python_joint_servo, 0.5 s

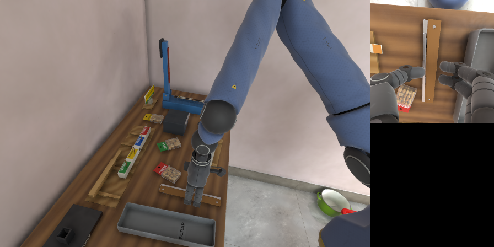R joints -28 134 17 135 -50 13 91, 534 -382 39, 1 -1 -100, 39 92 0, 28, tips 0 -26 159, 15 24 160, -15 24 160. Torso joints 513. Base. Camera 683 -1 679, -19 -76 -62, -98 18 7
arm.servo_j([-0.487, 2.346, 0.289, 2.362, -0.870, 0.228, 1.589])
arm.gripper.move(0.028)
arm.move_thumb(0.000, -0.026, 0.159)
arm.move_index(0.015, 0.024, 0.160)
arm.move_middle(-0.015, 0.024, 0.160)
torso.move(0.513)
base.move(0.000, 0.000, 0.000)

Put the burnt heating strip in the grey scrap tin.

arm.servo_j([-0.255, 2.304, 0.217, 2.341, -0.976, 0.396, 1.478])
arm.move_middle(-0.015, 0.025, 0.160)
